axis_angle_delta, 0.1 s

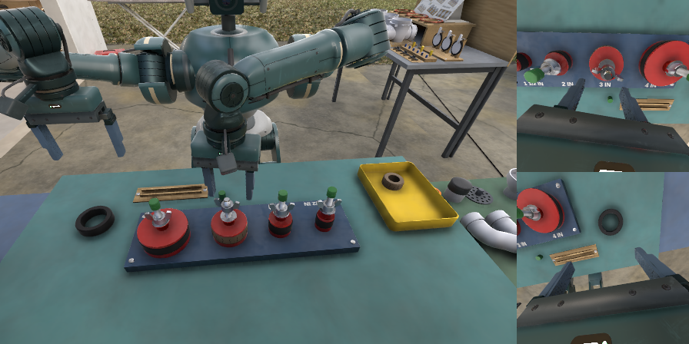R 389 -290 171, 0 0 -100, -1 -100 0, 110. L 469 -17 115, 0 0 -100, -21 -98 0, 63. Base. Camera 837 -4 473, -76 8 -65, 10 99 1

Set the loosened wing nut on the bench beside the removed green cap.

right position: 0.0 0.0 0.0; rotation: -0.77 -0.64 0.02 0.1
left position: 1.9 -0.4 -0.3; rotation: 0.00 0.00 -1.00 3.4
base: 0.0 0.0 0.0
